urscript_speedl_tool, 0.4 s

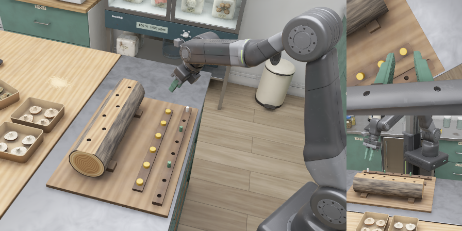R 70 681 989, -34 90 26, 62 1 78, 30. Camera 838, 6 64 77, 100 -9 0

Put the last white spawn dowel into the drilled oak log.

speedl(in_tool([-0.141, 0.101, 0.102, -0.03, 0.01, 0.03]), a=5)
rq_move(184)
